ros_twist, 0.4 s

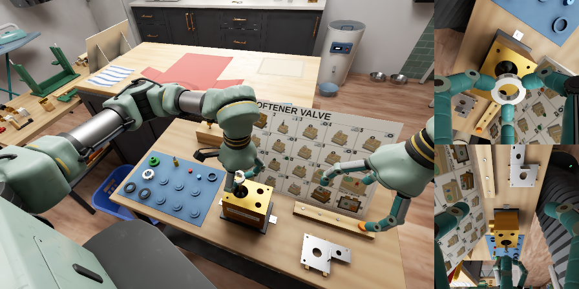R 515 -177 243, -8 26 -96, -97 20 14, 110, tips 0 -63 147, 55 31 147, -55 31 147. L 436 70 173, 0 0 -100, 23 97 0, 37, tips 0 29 133, 22 -11 132, -23 -12 132. Base. Camera 178 -125 651, 49 49 -72, 64 -76 -8

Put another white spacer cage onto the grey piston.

right_twist: {linear: {x: 0.000, y: 0.000, z: 0.000}, angular: {x: 0.00, y: 0.00, z: 0.00}}
right_gripper: {position: 0.110}
right_thumb: {thumb_x: 0.000, thumb_y: 0.000, thumb_z: 0.000}
right_index: {index_x: 0.000, index_y: 0.000, index_z: 0.000}
right_middle: {middle_x: 0.000, middle_y: 0.000, middle_z: 0.000}
left_twist: {linear: {x: 0.006, y: -0.015, z: -0.093}, angular: {x: 0.00, y: 0.00, z: 0.00}}
left_gripper: {position: 0.023}
left_thumb: {thumb_x: 0.000, thumb_y: 0.000, thumb_z: 0.000}
left_index: {index_x: 0.000, index_y: 0.000, index_z: 0.000}
left_middle: {middle_x: 0.000, middle_y: 0.000, middle_z: 0.000}
cmd_vel: {linear: {x: 0.000, y: 0.000}, angular: {z: 0.000}}
